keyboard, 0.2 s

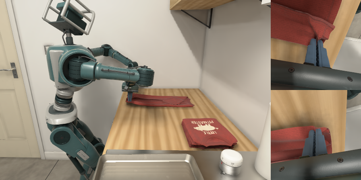R -45 447 1129, -7 98 19, -100 -8 5, 2. L -38 448 1295, -8 100 -4, -99 -8 7, 2. Base. Camera 1329, 0 32 95, 100 1 0

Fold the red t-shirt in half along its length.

R> a2 r14 s1 j2 x2 L> a2 r15 s1 j2 x2
